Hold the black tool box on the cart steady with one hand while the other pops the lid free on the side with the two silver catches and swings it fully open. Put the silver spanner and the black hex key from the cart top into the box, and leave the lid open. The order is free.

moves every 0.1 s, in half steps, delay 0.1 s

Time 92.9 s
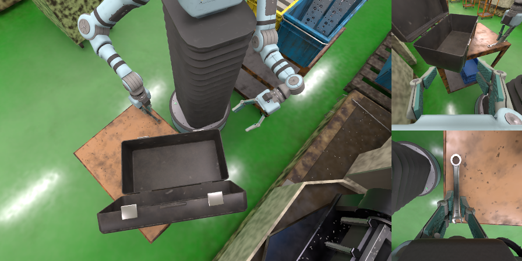C570 R443717358500600499436499423013e407637402 L551685331423551461455500589086e575659410

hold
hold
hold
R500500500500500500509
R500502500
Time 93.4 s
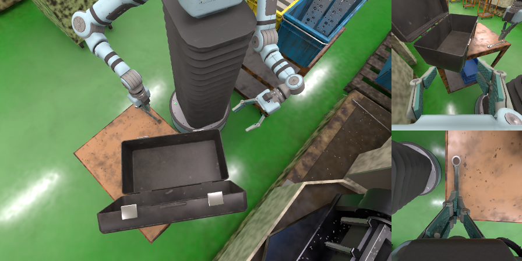C570 R443715358500600500436500423000e406634400 L551685331423551461455500589086e575659410

R498508501
R498510501500498500509
R498512501
R498512501500498500500
R498512501500498500500
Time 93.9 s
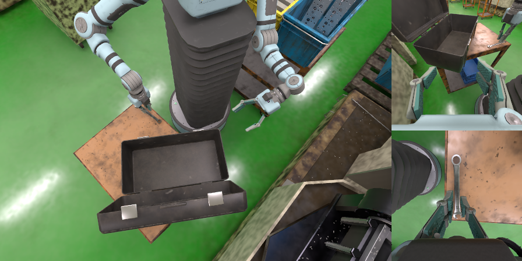C570 R442717359500600500437500422016e407636402 L551685331423551461455500589086e575659410

R500510500500498500508
R500510500500498500500
R498510501
R498512501500498500506
R498512501
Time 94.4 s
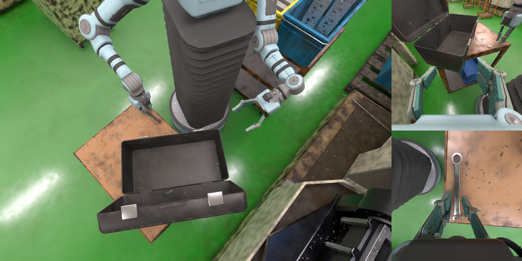C570 R442720359500600500438500422024e409640403 L551685331423551461455500589086e575659410

R498512501500498500500
R498510501
R499508498
R500508500
R500508500
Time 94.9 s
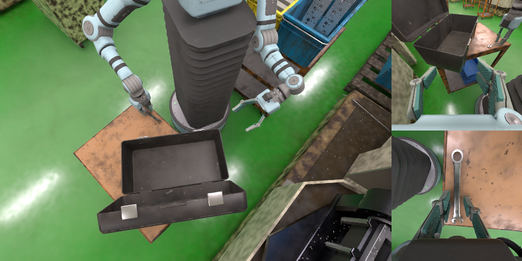C570 R442723359500600501439501421030e411642405 L551685331423551461455500589086e575659410

R500508500
R500508500
R500506500
R500500500
hold
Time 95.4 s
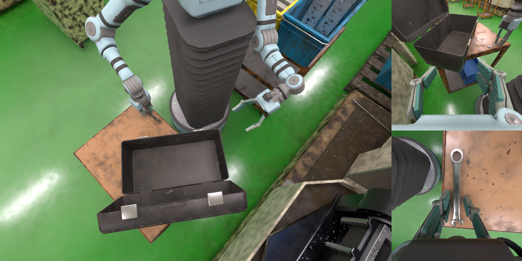C570 R442724359500600500439500421030e412644406 L551685331423551461455500589086e575659410

hold
hold
hold
hold
R501504502
